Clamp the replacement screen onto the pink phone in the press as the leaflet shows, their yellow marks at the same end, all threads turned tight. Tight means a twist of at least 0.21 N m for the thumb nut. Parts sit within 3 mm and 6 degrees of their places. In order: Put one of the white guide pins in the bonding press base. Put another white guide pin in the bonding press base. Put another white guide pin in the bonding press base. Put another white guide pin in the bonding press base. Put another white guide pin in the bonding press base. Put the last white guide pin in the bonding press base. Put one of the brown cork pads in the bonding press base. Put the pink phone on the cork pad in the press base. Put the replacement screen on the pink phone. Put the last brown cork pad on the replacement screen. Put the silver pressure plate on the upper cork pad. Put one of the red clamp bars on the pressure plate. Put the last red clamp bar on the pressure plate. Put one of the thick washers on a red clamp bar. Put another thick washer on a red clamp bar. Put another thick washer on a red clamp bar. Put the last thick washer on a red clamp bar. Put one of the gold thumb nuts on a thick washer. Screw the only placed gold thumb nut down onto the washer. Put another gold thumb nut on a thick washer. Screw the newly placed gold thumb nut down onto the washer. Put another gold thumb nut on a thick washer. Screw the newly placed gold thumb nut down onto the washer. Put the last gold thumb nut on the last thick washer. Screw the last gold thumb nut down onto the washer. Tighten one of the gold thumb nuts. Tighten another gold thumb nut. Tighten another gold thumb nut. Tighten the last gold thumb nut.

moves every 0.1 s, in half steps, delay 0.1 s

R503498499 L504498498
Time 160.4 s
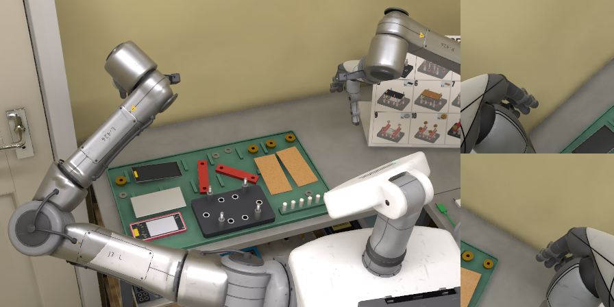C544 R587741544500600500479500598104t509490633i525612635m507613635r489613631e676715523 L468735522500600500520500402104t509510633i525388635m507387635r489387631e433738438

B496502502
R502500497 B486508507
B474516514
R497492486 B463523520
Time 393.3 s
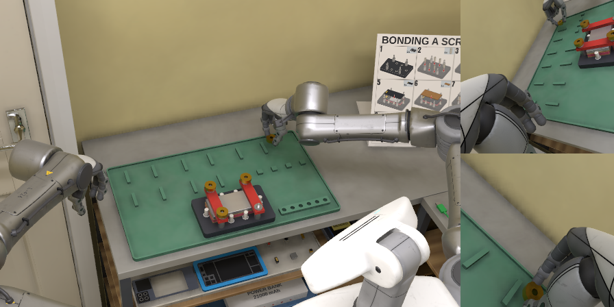C544 R549786563499600502449498586009t516533634i517569635m507547571r489544563e641721498 L446761477500600500457500410036t514475635i526423635m507423635r489457571e424693369

R494438451500464500500t501513496i502487496r500501498e520458491
R492460431500450500500t501512497i502488497m500501498r500502499
R489482416500440500500t501511497i502489497
R487498409498436499500t500510497i501490497
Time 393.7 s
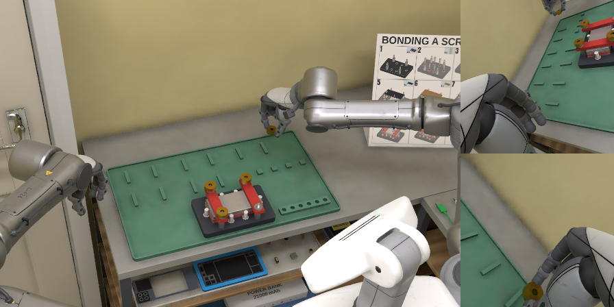C544 R547773551499600502427497568010t516533634i517570635m507548568r489546560e648712495 L446761477500600500457500410036t514475635i526423635m507423635r489457571e424693369

R485500410497434500500t501510497
R487500409497434500500t501511497i501489497
R487500409497436500500t501514496i502487496
R487500409497436500500t501516495i502485495
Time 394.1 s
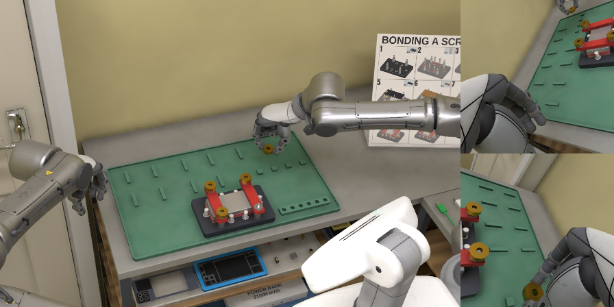C544 R544773532498600502403498526010t516533634i516570635m507548567r489547560e651711494 L446761477500600500457500410036t514475635i526423635m507423635r489457571e424693369

R485500408497434500500t501516495e488512505
R485500408498434499500t501518495i503483495e481514508
R485500408498436499500t501519494i503482494e470518511
R487500415497440500500t501519494e470522511
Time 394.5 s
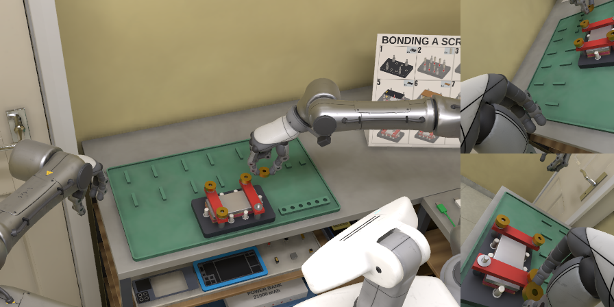C544 R541773515498600501401498484010t516533634i516569635m507548567r489547560e650712495 L446761477500600500457500410036t514475635i526423635m507423635r489457571e424693369

R488502426497446500500t501518494
R492510444497462500500t501517495i503483495
R496514463498480499500t501517495
R500510482498492499500t501517495
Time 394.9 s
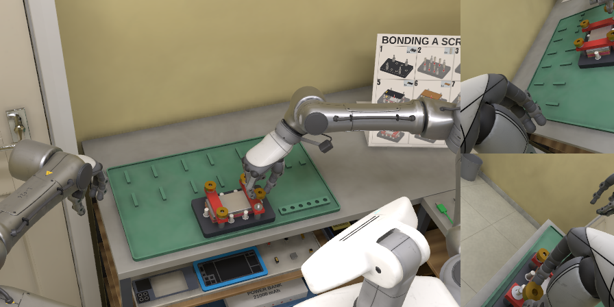C544 R538775499498600500415498447010t516533634i517570635m507548567r489547560e644716497 L446761477500600500457500410036t514475635i526423635m507423635r489457571e424693369

Rt501516495i502484495
Rt501516495i502485495
Rt501515496
Rt501515496i502485496
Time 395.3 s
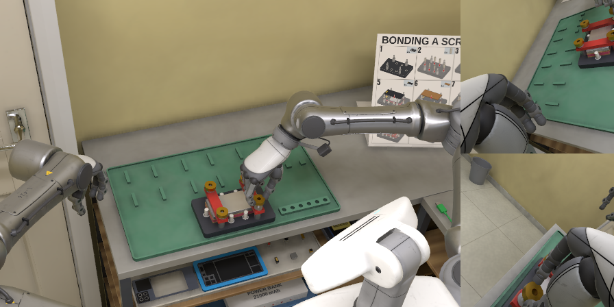C544 R538776497499600499416498445010t516533634i517570635m507548567r489547560e644717497 L446761477500600500457500410036t514475635i526423635m507423635r489457571e424693369

R503500500t501515496
R504504501t501516495
R503506500t501514496i502486496
R501504498t500511497i501489497
